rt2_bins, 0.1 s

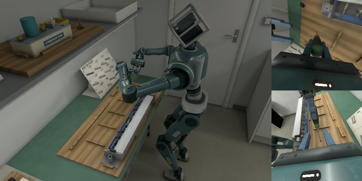R 440 -19 1016, 0 87 -50, 100 0 0, 44. L 439 91 1002, 0 -49 -87, -1 87 -49, 29. Base. Camera -116 1262 1828, 32 -75 -58, -93 -37 -3

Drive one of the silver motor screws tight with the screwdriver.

0 128 128 128 128 128 128 152 121 124 140 149 131 139 255 128 128 128
